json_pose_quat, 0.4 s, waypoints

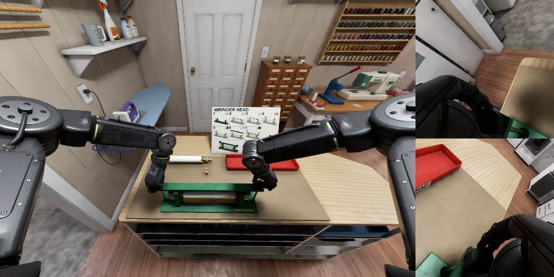R 448 -208 166, 0 14 -99, -1 -99 -14, 30, tips 12 18 104, 20 61 105, 5 60 105, -8 33 54, -18 33 48. L 449 202 167, 13 -7 -99, 86 -48 15, 30, tips 13 -19 104, 20 -60 106, 5 -61 105, -9 -34 53, -18 -33 48. Base. Camera 139 1 669, 76 1 -65, 1 -100 0
{"right": {"position": [0.448, -0.208, 0.166], "rotation": [0.072, -0.997, 0.004, -0.001], "gripper": 0.030, "thumb": [0.012, 0.018, 0.104], "index": [0.020, 0.061, 0.105], "middle": [0.005, 0.060, 0.105], "ring": [-0.008, 0.033, 0.054], "little": [-0.018, 0.033, 0.048]}, "left": {"position": [0.449, 0.202, 0.167], "rotation": [0.064, 0.860, 0.505, 0.037], "gripper": 0.030, "thumb": [0.013, -0.019, 0.104], "index": [0.020, -0.060, 0.106], "middle": [0.005, -0.061, 0.105], "ring": [-0.009, -0.034, 0.053], "little": [-0.018, -0.033, 0.048]}, "base": [0.000, 0.000, 0.000]}

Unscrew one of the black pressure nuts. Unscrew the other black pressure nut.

{"right": {"position": [0.449, -0.208, 0.166], "rotation": [0.074, -0.961, -0.264, 0.019], "gripper": 0.015, "thumb": [0.014, 0.034, 0.100], "index": [0.019, 0.053, 0.103], "middle": [0.005, 0.052, 0.103], "ring": [-0.008, 0.033, 0.051], "little": [-0.018, 0.033, 0.045]}, "left": {"rotation": [0.053, 0.690, 0.719, 0.056], "gripper": 0.015, "thumb": [0.014, -0.035, 0.101], "index": [0.019, -0.052, 0.104], "middle": [0.005, -0.051, 0.103], "ring": [-0.009, -0.034, 0.051], "little": [-0.017, -0.033, 0.045]}, "base": [0.001, -0.001, 0.000]}
